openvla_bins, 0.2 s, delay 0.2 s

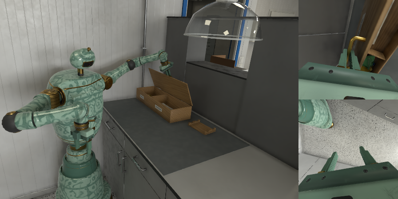R -328 246 1040, -5 94 35, 87 22 -45, 68. L 178 -214 1895, 32 79 52, -81 51 -28, 10. Base. Camera 1644, 5 -94 -34

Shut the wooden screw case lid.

128 128 128 128 128 128 158 120 131 125 132 131 122 17 128 128 128
